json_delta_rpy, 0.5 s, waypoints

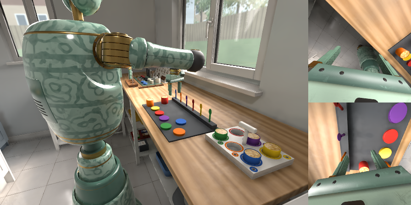R 522 -150 120, 0 0 -100, -97 24 0, 66. L 469 279 188, 0 0 -100, 0 -100 0, 110. Base. Camera -270 -686 419, 69 63 -36, 66 -75 -4

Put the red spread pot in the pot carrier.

{"right": {"position": {"x": 33.6, "y": 99.2, "z": -21.5}, "rotation": {"roll": 0.1, "pitch": 0.1, "yaw": -2.8}}, "left": {"position": {"x": -0.1, "y": 0.0, "z": 0.0}, "rotation": {"roll": -0.1, "pitch": 0.0, "yaw": 0.0}}}
